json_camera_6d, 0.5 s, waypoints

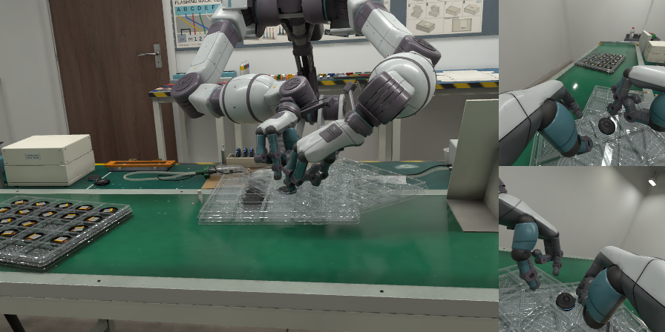R 65 17 1217, 0 98 -18, -70 -13 -71, 0, tips 30 54 100, 26 59 153, 8 54 93. L 123 36 1143, -18 75 64, 87 -18 47, 27, tips 22 -25 154, 22 -90 154, 8 -54 93. Base. Camera 441, -6 -96 -27
{"right": {"position": [0.065, 0.017, 1.217], "rotation": [0.717, -0.127, -0.685, -0.697, -0.128, -0.706], "gripper": 0.000, "thumb": [0.030, 0.054, 0.100], "index": [0.026, 0.059, 0.153], "middle": [0.008, 0.054, 0.093]}, "left": {"position": [0.123, 0.036, 1.143], "rotation": [-0.464, -0.636, 0.616, 0.867, -0.181, 0.465], "gripper": 0.027, "thumb": [0.022, -0.025, 0.154], "index": [0.022, -0.090, 0.154], "middle": [0.008, -0.054, 0.093]}, "base": [0.000, 0.000, 0.000]}

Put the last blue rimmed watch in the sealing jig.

{"right": {"position": [0.068, 0.037, 1.216], "rotation": [0.718, -0.127, -0.685, -0.696, -0.129, -0.706], "gripper": 0.000, "thumb": [0.030, 0.054, 0.100], "index": [0.026, 0.061, 0.154], "middle": [0.008, 0.054, 0.093]}, "left": {"position": [0.124, 0.051, 1.145], "rotation": [-0.464, -0.633, 0.620, 0.867, -0.180, 0.465], "gripper": 0.026, "thumb": [0.022, -0.025, 0.154], "index": [0.022, -0.090, 0.155], "middle": [0.008, -0.054, 0.093]}, "base": [0.000, 0.000, 0.000]}
